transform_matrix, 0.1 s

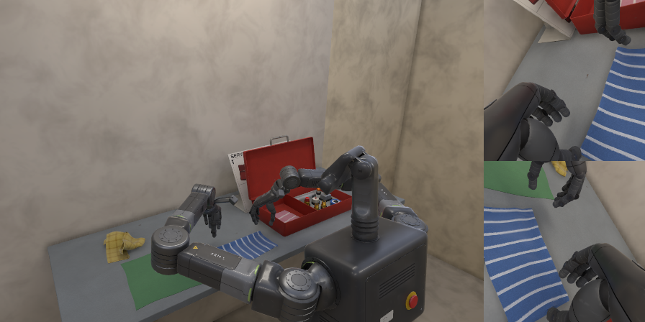R 543 -65 99, -3 -2 -100, 77 64 -4, 44, tips 15 17 124, 21 76 126, 4 76 125, -12 77 121, -28 79 109. L 598 125 100, -3 1 -100, -77 64 3, 44, tips 15 -18 124, 21 -76 125, 4 -76 125, -13 -77 122, -27 -79 109. Base. Camera -382 650 782, 78 -52 -34, -56 -83 -1
right matrix: -0.638 0.769 -0.033 0.543 0.770 0.638 -0.017 -0.065 0.008 -0.036 -0.999 0.099; gripper: 0.044; thumb: 0.015 0.017 0.124; index: 0.021 0.076 0.126; middle: 0.004 0.076 0.125; ring: -0.012 0.077 0.121; little: -0.028 0.079 0.109
left matrix: -0.637 -0.770 -0.035 0.598 -0.770 0.638 0.010 0.125 0.014 0.033 -0.999 0.100; gripper: 0.044; thumb: 0.015 -0.018 0.124; index: 0.021 -0.076 0.125; middle: 0.004 -0.076 0.125; ring: -0.013 -0.077 0.122; little: -0.027 -0.079 0.109
base: 0.000 0.000 0.000

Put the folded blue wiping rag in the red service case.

right matrix: -0.704 0.710 -0.006 0.530 0.710 0.704 -0.011 -0.062 -0.003 -0.012 -1.000 0.105; thumb: 0.015 0.016 0.124; index: 0.021 0.077 0.125
left matrix: -0.706 -0.709 0.001 0.595 -0.709 0.706 0.003 0.123 -0.003 0.001 -1.000 0.106; middle: 0.004 -0.077 0.125; ring: -0.013 -0.077 0.121
